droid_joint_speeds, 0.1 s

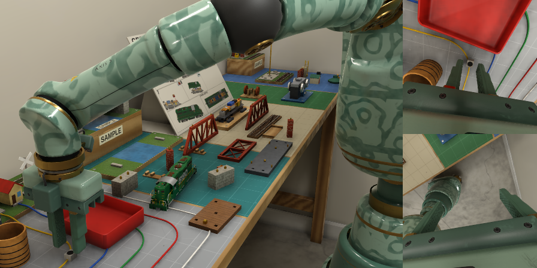R joints 23 128 -17 128 147 -85 46, 296 -415 292, 0 0 -100, 0 -100 0, 110. L joints 55 90 -83 64 127 -70 -85, 287 708 32, 2 0 -100, -96 -30 -2, 27. Torso joints 369. Base. Camera -243 1010 421, 61 -71 -34, -76 -65 0

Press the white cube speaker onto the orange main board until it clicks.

[0.02, 0.00, -0.01, 0.01, 0.00, 0.00, 0.00, 0.00, -0.08, -0.08, -0.06, -0.08, 0.03, 0.15, -0.09, 0.75, 0.000, 0.000, 0.000, 0.00]
